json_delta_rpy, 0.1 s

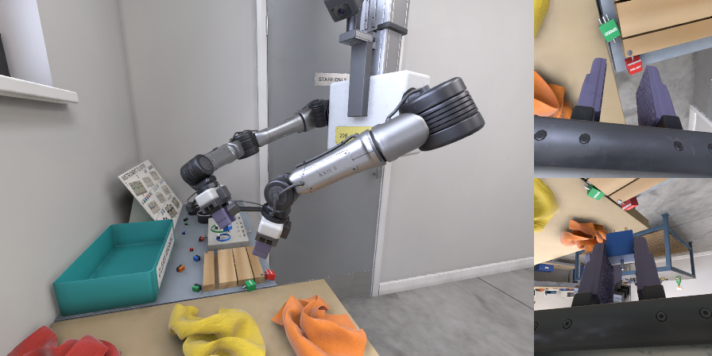R 605 -74 1014, -27 48 -84, -79 -60 -9, 23. L 573 58 978, 13 -35 -93, -69 -70 16, 33. Base. Camera 900 532 1292, -58 -79 -22, -81 59 -1

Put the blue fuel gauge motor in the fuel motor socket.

{"right": {"position": {"x": -9.1, "y": -24.6, "z": -10.8}, "rotation": {"roll": -1.7, "pitch": -1.7, "yaw": 4.7}, "grip": 0.00}, "left": {"position": {"x": -12.4, "y": -5.4, "z": -15.5}, "rotation": {"roll": 5.1, "pitch": 3.0, "yaw": 6.0}}}
